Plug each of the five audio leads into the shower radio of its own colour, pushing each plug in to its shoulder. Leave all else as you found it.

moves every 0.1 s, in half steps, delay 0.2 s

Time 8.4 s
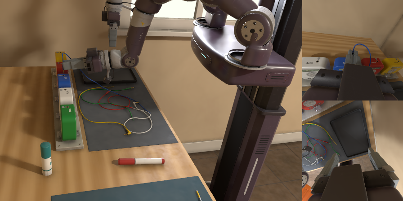C530 R473610561499600500487500599094e520500562 L437615502403521490489500599005e516539498

L501500498501500503500
L501504498
L502508501501500503500
L502512501
L503512499
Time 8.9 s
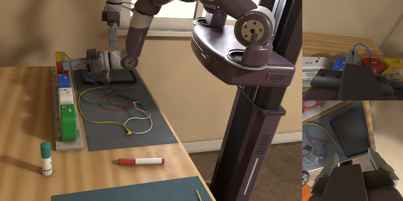C530 R473610561499600500487500599094e520500562 L437616502402519489489500599005e516541499

L503512499
L503514499
L502516497
L502518497502500497500
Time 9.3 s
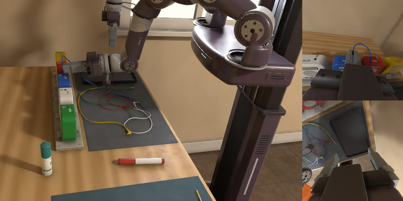C530 R473610561499600500487500599094e520500562 L437619503402518489489500599005e516544499

L502518497501500496500
L502520497
L502522497
L502520497500500493500
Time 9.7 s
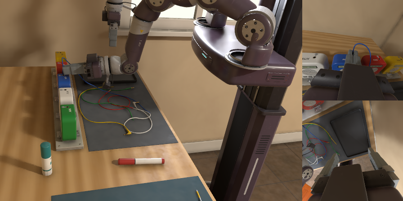C530 R474609561499600500487500599094e520501562 L437620503402517489489499599005e515546499

hold
hold
L501504498
L501498498
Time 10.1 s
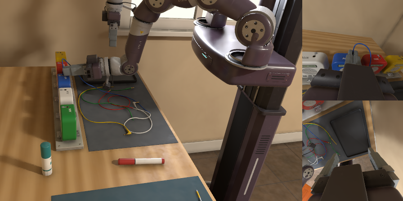C530 R473610561499600500487500599094e520501562 L437621503402518489489499599005e515546499

L501496498
hold
hold
L501496498500500500513
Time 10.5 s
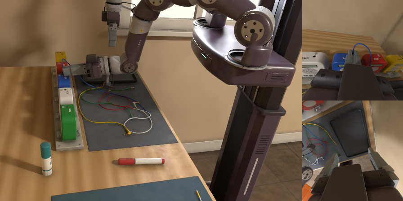C530 R473610561499600500487500599094e520501562 L437621503403521490489500599005e516545499

hold
hold
hold
L506498499
L510496500
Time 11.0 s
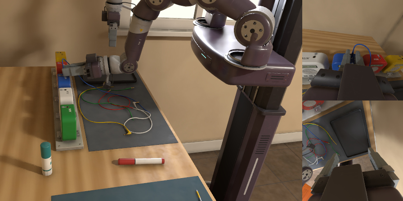C530 R473610561499600500487500599094e520500562 L437621503403521490489500599018e515544499

L519492501
L537484503
L550478505
L547476506
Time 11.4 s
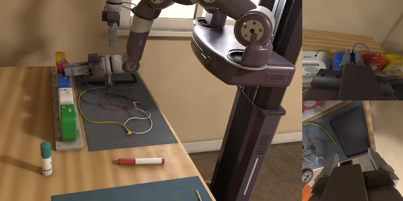C530 R473610561500600500487500599094e520500562 L441620503403521490489500599018e517542500

L535480502
L519488501
hold
hold
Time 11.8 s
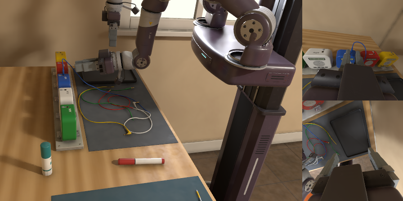C530 R473610561499600500487500599094e520500562 L448616504403521490489500599018e520537502

hold
hold
hold
Re498502499 Le516506491
Re498500499 Le526510486
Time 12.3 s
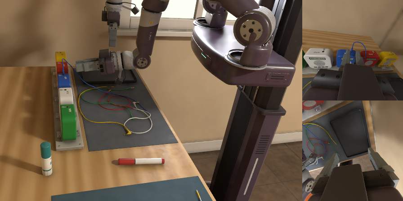C530 R473610561499600500487500599094e520500562 L448616504403521489489500599018e520537502

Re498500499 L504498498e527510485
Re497498501 Le526510486
R503498499500500500460e497498501 Le526512486
R501500496500498500460 L502498497501500498500
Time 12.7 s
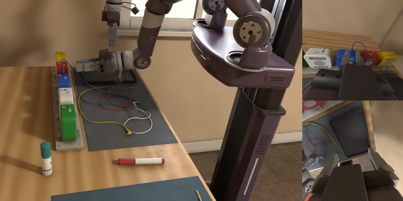C530 R473610561499600500487500599094e520500562 L448616504403520489489500599018e525539499

R502504489501494498460 L505496493502502494500
R504510481503486499460 L509494487505506486500
R504516469504476498500 L512490479507508478500
R505520460505470496500 L515488474509508472500
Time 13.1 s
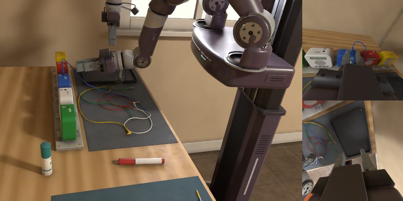C530 R473611559500600501482499598020e519501561 L449615503404525492491499600018e528537496

R506522456503466495500 L516486470510508468500
R506524453503462495500 L517484468512506465500
R504526452503462495500 L519484469513504463500
R504528452505462496500 L521484469514504461500
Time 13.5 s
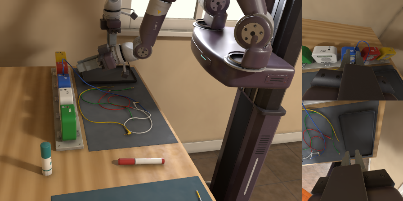C530 R474616551503600504459497591018e516505555 L452613497411546499496493600018e530523488

R507530451505462496500 L520484467514502461500
R507530451503464495500 L518484466513498463500
R505532450503464495500 L515480467515494464500
R502534451503462495500 L514476466513492463500
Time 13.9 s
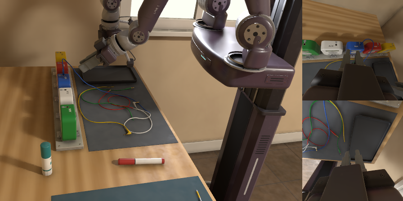C530 R475623540505599509435496576018e513511546 L456610491427568506494484599018e534512479

R504538452503462495500 L510476461510488464500
R506538453503464495500 L505472460508484464500
R504540455503466495500e496522478 L504470459505482465500e485476483
R503540461501470496500e494544467 L504470459504482466500e480478486
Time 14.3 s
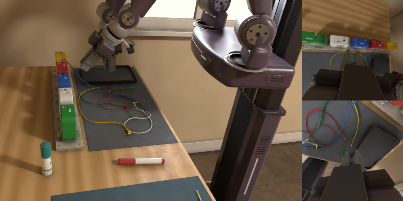C530 R475631530506599514417497556018e510518538 L458605483446584506481480596018e536506474

R504540469502476497500 L504472459502480465500e479488485
R504534481501484498500 L505474460502480465500e479502488
R501522491500490500500 L504474462501480467500
R501512498 L505486467498482472500
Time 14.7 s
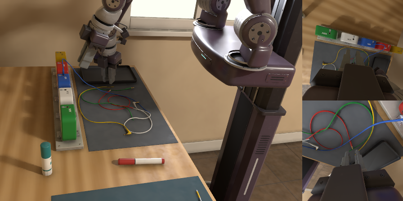C530 R475639523507598517408499540018e509527532 L458599474468595503464485592018e533502471

R502504501 L504496476494484481500
L501506484491488489500
R503500502 L503512492491492496500
L501510498
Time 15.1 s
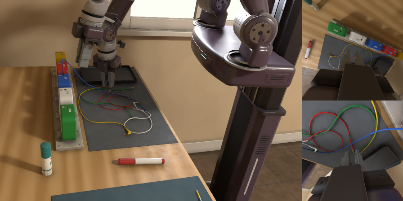C530 R475641523506598517407499538018e508528531 L459598469482598496452495587018e528505469

hold
hold
hold
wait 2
R503496502 L503498502
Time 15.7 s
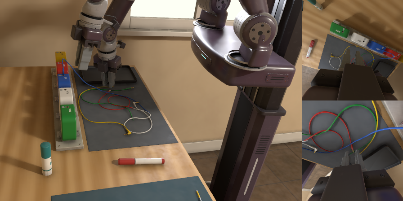C530 R475641523506598517408499538018e508528531 L459600468483598494450497587018e527506470

hold
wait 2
R503510502
R502520504
R504528505501500498500
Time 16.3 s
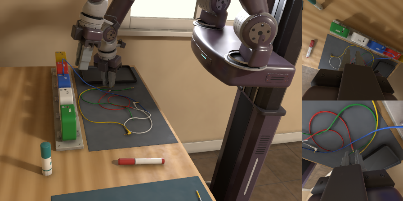C530 R475641523506598517408499538018e508528531 L459600468483598494450497587018e528506470

R502530504
R502526501
R499514494
R496506488
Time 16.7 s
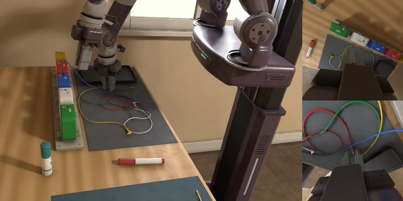C530 R476647524507598518408500538018e507534531 L459600468483598494450497587018e528506470

R496502485
R496502488
R498500492
hold
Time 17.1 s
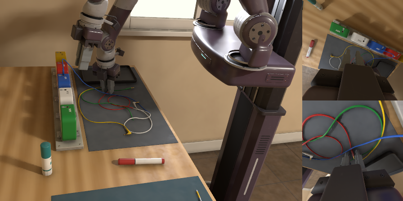C530 R475649521507598518408500538018e506536529 L459600468483598494450497587018e528506470

hold
hold
R502500501498500499482
hold
R503500499
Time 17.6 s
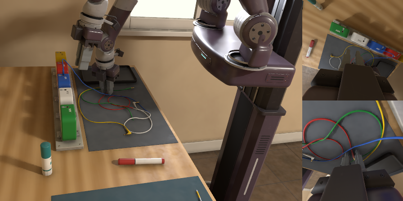C530 R474649521507598518408500538018e506536529 L459600468483598494450497587018e528506470

hold
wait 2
R505498506
R507494515500502500500
R512488525500504500500
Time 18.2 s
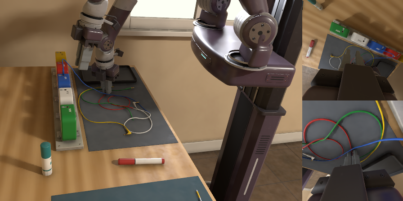C530 R474649520507598517408500538005e506536529 L459600468483598494450497587018e528506470

R513478531499506502500
R514468529498508499500
R511456520497508498500
R503448507491510496500
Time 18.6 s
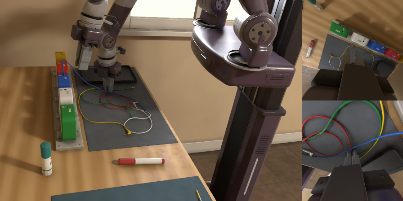C530 R477646526507598516409500541005e507530533 L459600468483598494450497587018e528506470

R494444498483512496500
R483446496482516505500
R475454497484518516500
R471458500486520527500
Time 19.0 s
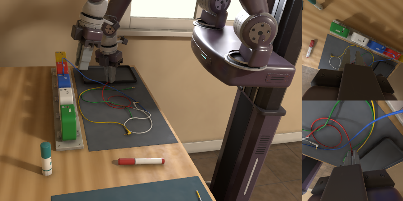C530 R476635527510599507412505548005e509521538 L459600468483598494450497587018e528506470

R469460503487520533500
R471462504487518533500
R471462504487518533500
R471462504487518533500
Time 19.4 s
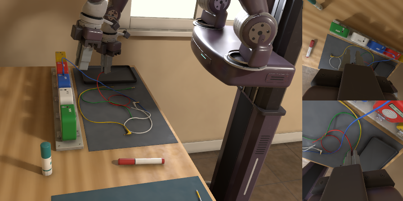C530 R470627527490599497420494560005e514512543 L459600468483598494450497587018e528506470

R471462504486518531500
R468460505485518533500
R468462505485518533500
R471468504483518532500
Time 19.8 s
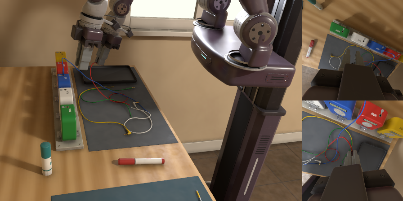C530 R463619528467594490432483571005e520507546 L459600468483598494450497587018e527506470

R471474504483518532500
R471482504481516531500
R472490502479514531500
R472494502477512530500
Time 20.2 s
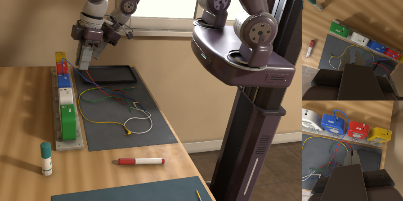C530 R456613529444582484446479582005e524507549 L459600468483598494450497587018e527506470

R471496504477512530500
R471496507477512530500
R471496507477512533500
R472496505477512533500
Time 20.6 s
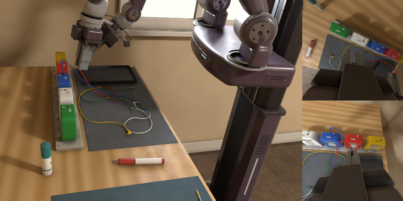C530 R449612529427565478458483589005e521513550 L459600468483598494450497587018e528506470

R471494504476510532500
R466496503477508530500
R463498501478506529500
R457502495479504527500
